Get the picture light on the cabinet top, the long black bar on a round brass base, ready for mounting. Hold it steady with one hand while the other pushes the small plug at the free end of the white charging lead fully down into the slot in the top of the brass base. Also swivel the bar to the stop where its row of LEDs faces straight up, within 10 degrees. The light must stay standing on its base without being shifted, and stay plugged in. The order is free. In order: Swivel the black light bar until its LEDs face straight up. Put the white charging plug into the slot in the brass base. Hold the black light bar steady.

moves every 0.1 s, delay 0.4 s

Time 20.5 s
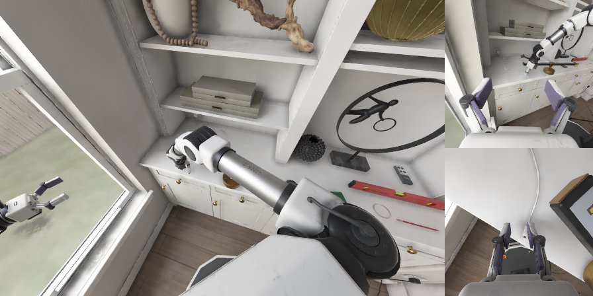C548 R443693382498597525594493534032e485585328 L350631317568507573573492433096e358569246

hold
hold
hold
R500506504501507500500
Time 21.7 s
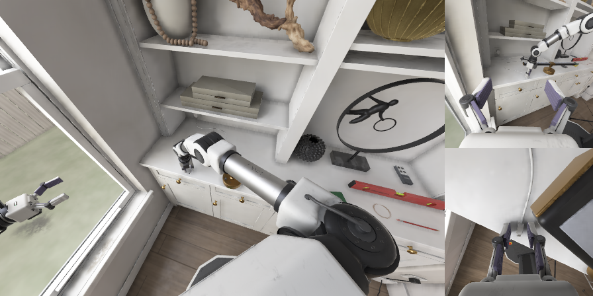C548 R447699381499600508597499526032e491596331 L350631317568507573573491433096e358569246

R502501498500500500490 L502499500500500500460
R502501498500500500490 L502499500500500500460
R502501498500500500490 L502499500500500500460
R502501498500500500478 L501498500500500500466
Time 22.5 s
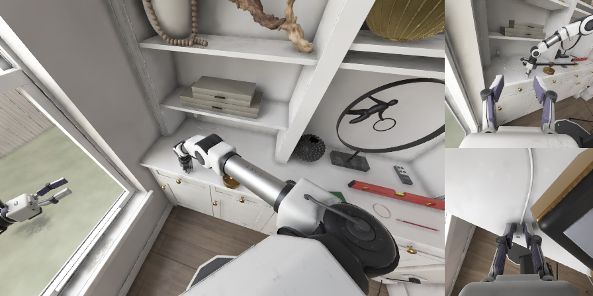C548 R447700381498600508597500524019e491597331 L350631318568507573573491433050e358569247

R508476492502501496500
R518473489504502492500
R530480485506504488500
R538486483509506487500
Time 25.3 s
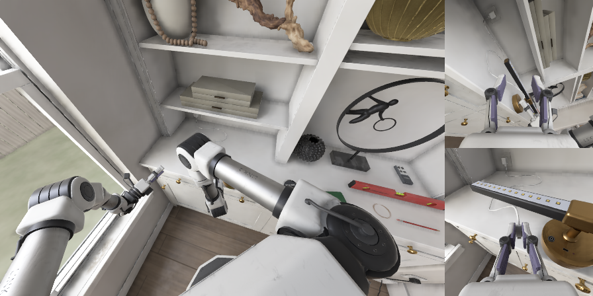C548 R488684359487533594599507511012e480588322 L421667359555496583532409475050e401594288

R514498492515512502500 L546515519490495486500
R517499491513513502500 L540511525493497490500
R519500490512515502500 L531505532496498495500
R521501489510517501500 L522501531498499498500
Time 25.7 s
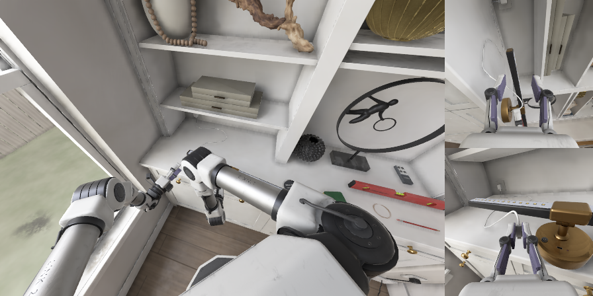C548 R491683357499507600600509501012e481601320 L440675368551498586513401490050e416601293

R522501490508518502500 L515499525
R523501492507518502500 L510499518
R523502494506518502500 L507498513
R520503498505515502500 L504498507
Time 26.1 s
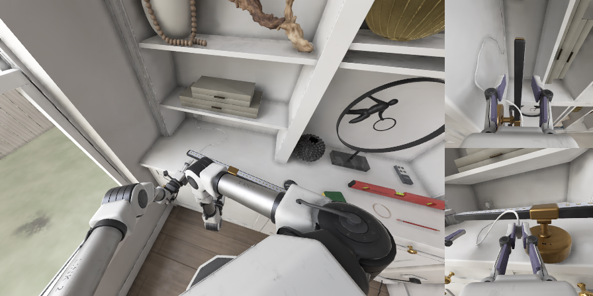C548 R498683354519489598598513483012e483611317 L456679380547499588500400499050e429610293

R515505500503511502500
R509505501501506502500
R504503501
R501501500500500500500
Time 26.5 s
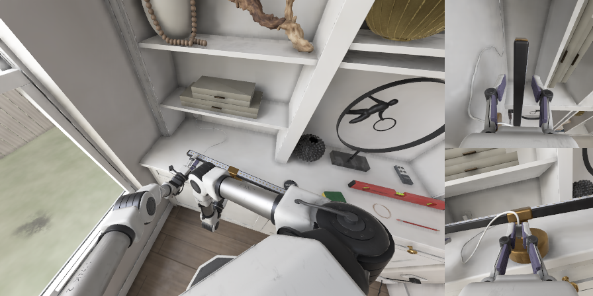C548 R508684351543481588590518460012e485617316 L460679387547500588500400500050e434617290

hold
hold
hold
hold
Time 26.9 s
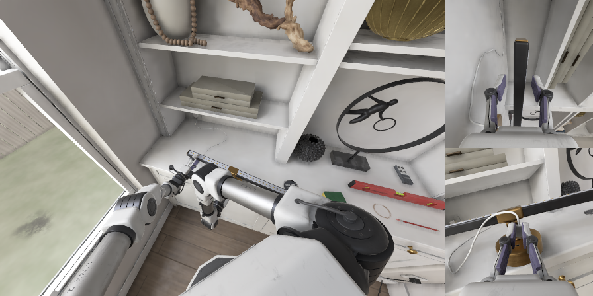C548 R511686352550480584586521454012e487619317 L460679388547500588500400500050e434618290

R499499498
R498499498 L500497497
hold
L501497497
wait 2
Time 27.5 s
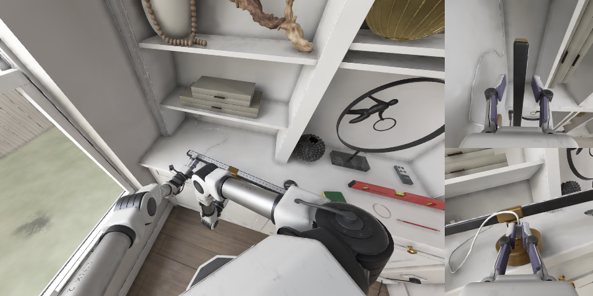C548 R511686352550480584586520454012e487619317 L460679388547500588500400500050e434618290

L500499498500500500460
L500499498500500500460
L500498498500500500460
L500498498500500500477
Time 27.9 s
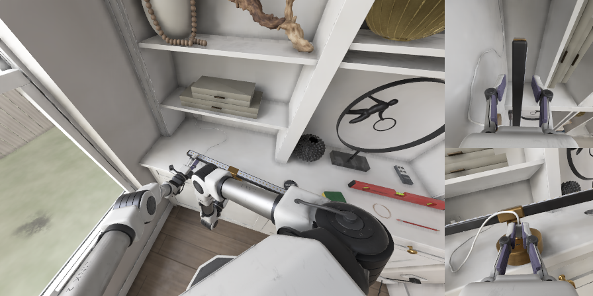C548 R511686352550480584586520454012e487619316 L460679387547500588500400500050e434616291

hold
hold
hold
hold
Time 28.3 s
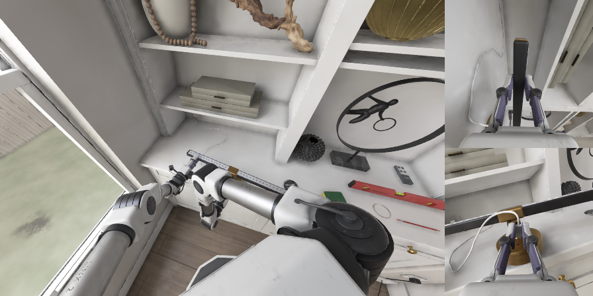C548 R511686352550480584586520454012e487619316 L460679387547500588500400500021e434616291

R497503502502500500500
R495508505503500499500
R497509504502500499500
R499506501
R501502498
R501500496
R501500495498500499500
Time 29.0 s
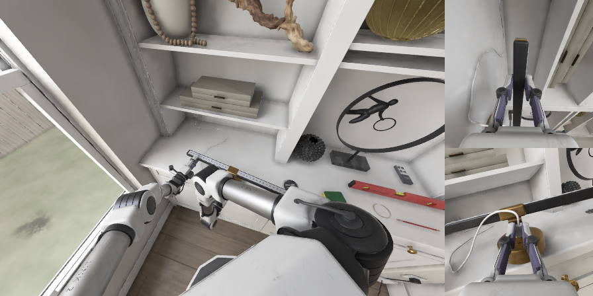C548 R509688353550478584586521454012e489622316 L460679387547500588500400500021e434616291

R501500496496500498500
R500500497492499496500
R500500498488499494500
R500500499486500493500
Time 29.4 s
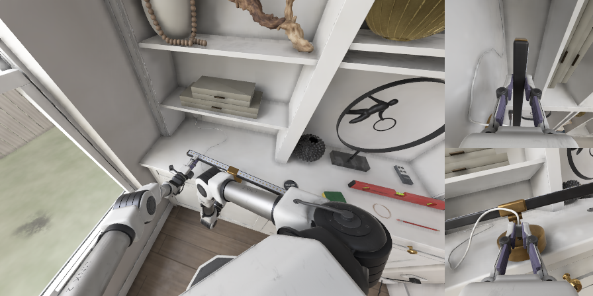C548 R509690353549477584587521455012e490624316 L460679387547500588500400500021e434616291

R499501500487500493500
R499502500491500495500
R500504499 L500498499
R500506499
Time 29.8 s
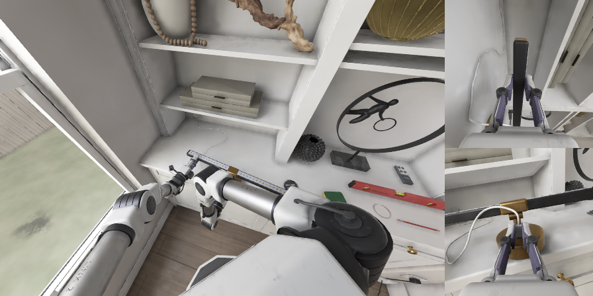C548 R509689353547483587588512454012e488621316 L460679387547500588500400500021e434616290

R500507499
hold
R500504500
hold
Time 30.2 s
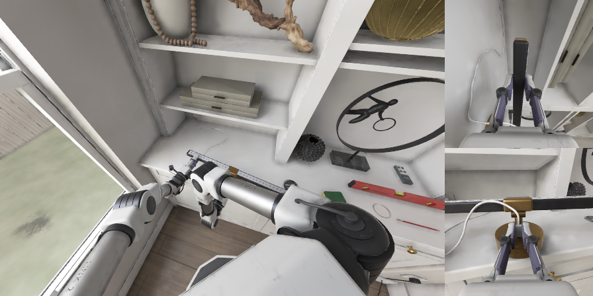C548 R509690354546490588589500454012e486618317 L460679387547500588500400500021e434616291

hold
R500501500
R500498500
R500497499499500501500
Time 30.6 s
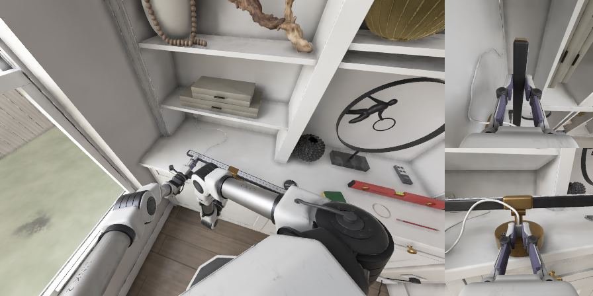C548 R509691354546489588589500453012e487619317 L460679388547500588500400500021e434617291

hold
hold
hold
R501498498501500500518 L501498497500499500524
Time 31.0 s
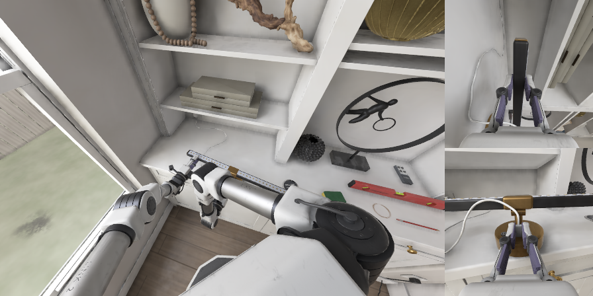C548 R509691354546491588589500454012e486618317 L460679388547500588500400500021e434617291

hold
R500499499
L500499499
hold
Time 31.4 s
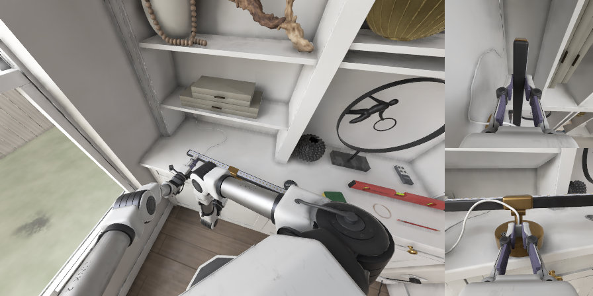C548 R509690354546491588589500454012e486617317 L460679387547500588500400500021e434616290

hold
R499499495499496500500 L498499492
R495498488499488500500 L493499483
R497496479498483501500 L488498476
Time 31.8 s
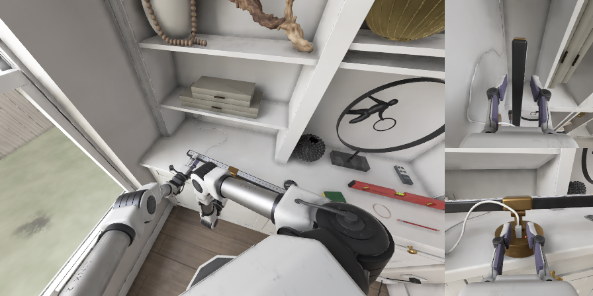C548 R509690354546491588589500454030e486618317 L460679387547500588500400500046e434616291

R506496471496483501500 L487498474
R511496469494485501500 L489498476
R511497473494487501500 L492498481
R508498482496492501500 L495498487
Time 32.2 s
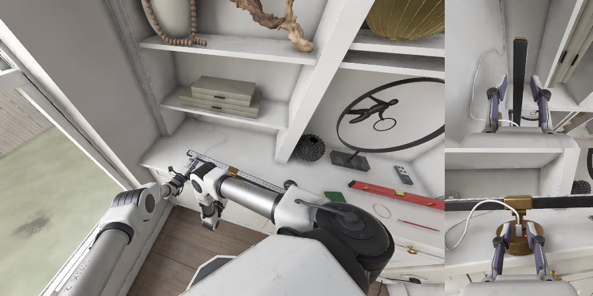C548 R508690352539492592592500460030e486617316 L459679384546500589500400500046e433613292

R505499491499496501500 L498500493
R502499496 L499500497
hold
hold
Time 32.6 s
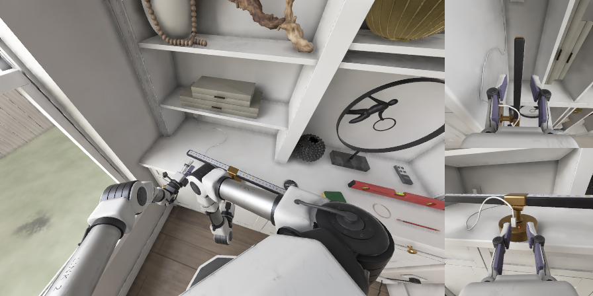C548 R511689340517500599599500483030e485618315 L454679375546500589500400500046e429607294

hold
hold
hold
hold
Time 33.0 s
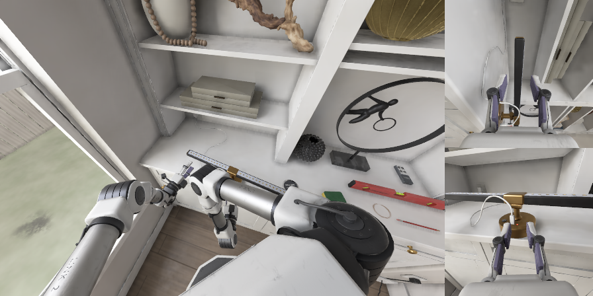C548 R512689338513501599599500487030e485619315 L453679374546500589500400500046e428606294

hold
hold
hold
hold
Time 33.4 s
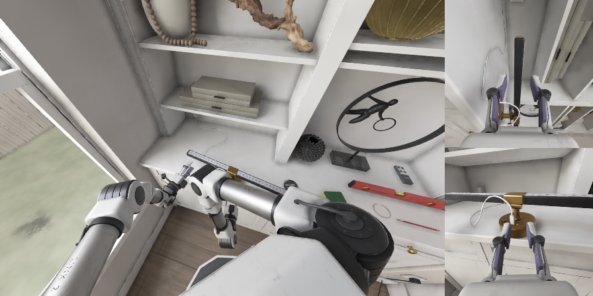C548 R512689338514501599599500486030e485619315 L453679374546500589500400500046e428606294

hold
hold
hold
hold
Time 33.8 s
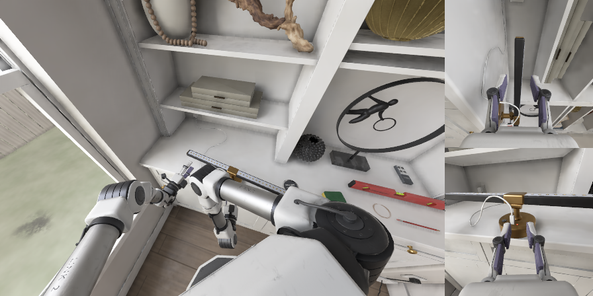C548 R512689338514501599599500486030e485619315 L453679374546500589500400500046e428606294

done
